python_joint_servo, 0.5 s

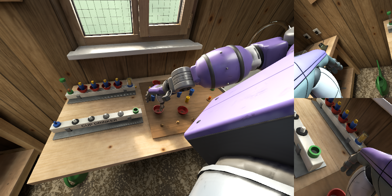R joints 48 102 -48 135 42 -41 64, 385 -342 73, 0 0 -100, 100 0 0, 73, tips 15 3 124, 24 92 126, 6 91 125, -10 40 66. L joints 128 89 -63 121 91 -92 32, 399 361 341, 0 0 -100, -100 0 0, 96, tips 15 12 123, 21 -106 124, 4 -106 125, -13 -107 122. Torso joints 429. Base. Head -44 44. Camera 146 -57 475, 52 -50 -69, -69 -72 0
right.servo_j([0.845, 1.775, -0.846, 2.362, 0.732, -0.717, 1.125])
right.gripper.move(0.073)
right.move_thumb(0.015, 0.003, 0.124)
right.move_index(0.024, 0.092, 0.126)
right.move_middle(0.006, 0.091, 0.125)
right.move_ring(-0.010, 0.040, 0.066)
left.servo_j([2.229, 1.551, -1.094, 2.111, 1.583, -1.604, 0.560])
left.gripper.move(0.096)
left.move_thumb(0.015, 0.012, 0.123)
left.move_index(0.021, -0.106, 0.124)
left.move_middle(0.004, -0.106, 0.125)
left.move_ring(-0.013, -0.107, 0.122)
torso.move(0.429)
base.move(0.000, 0.000, 0.000)
head.move(-0.765, 0.769)

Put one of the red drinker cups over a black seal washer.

right.servo_j([0.828, 1.797, -0.943, 2.321, 0.619, -0.614, 1.185])
right.gripper.move(0.070)
right.move_thumb(0.015, 0.004, 0.124)
right.move_index(0.024, 0.089, 0.126)
right.move_middle(0.006, 0.089, 0.125)
right.move_ring(-0.010, 0.041, 0.066)
